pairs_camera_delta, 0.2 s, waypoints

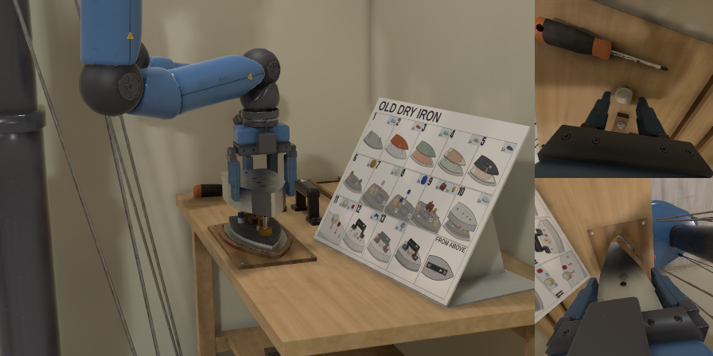R -8 24 1633, 3 98 21, -97 8 -25, 93. L -15 8 2035, 3 98 22, 94 -10 34, 46. Base. Camera 1296, -3 -98 -22

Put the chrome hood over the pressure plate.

R: position x=+0 y=+2 z=+3 rotation rx=+0.2 ry=+0.1 rz=-0.2 grip=-11 | L: position x=+0 y=-1 z=+0 rotation rx=+0.2 ry=+0.9 rz=+0.0 | base forward=+0 left=+0 turn_left=+0.0
